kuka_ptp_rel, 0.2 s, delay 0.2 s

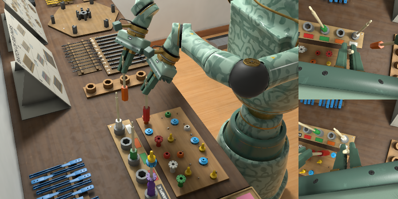R joints 101 39 -91 108 -135 79 25, 573 -105 1007, 49 24 -84, 44 -90 0, 8. L joints 105 15 -98 104 90 -98 -58, 534 3 988, 55 -3 -84, -4 -100 1, 8. Torso joints 292. Base. Camera 855 805 1706, -29 -69 -66, -92 38 0

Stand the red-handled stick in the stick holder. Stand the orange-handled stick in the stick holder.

R: PTP_REL {A1 0.00, A2 0.11, A3 0.02, A4 0.10, A5 0.00, A6 -0.02, A7 0.01}
R: GRIP(0.0)
L: PTP_REL {A1 0.04, A2 -0.09, A3 -0.01, A4 -0.01, A5 0.05, A6 -0.06, A7 0.08}
L: GRIP(0.0)
SET_base({forward -4.2, left 26.6, turn_left -0.09})
